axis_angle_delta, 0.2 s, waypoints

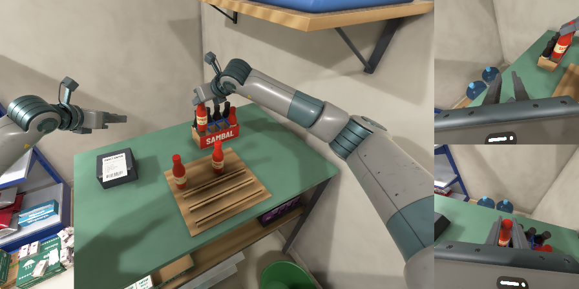R 820 9 1076, 66 41 -63, 52 -85 -1, 25. L 739 288 1066, 77 -29 -57, -34 -94 1, 27. Base. Head -5 42. Camera 140 -5 1461, 74 -6 -67, -8 -100 0

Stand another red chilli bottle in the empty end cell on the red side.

right position: 0.0 0.0 -1.9; rotation: 0.18 -0.52 -0.84 0.1; gripper: 0.0
left position: 0.0 0.0 0.0
base: 0.0 0.0 0.0
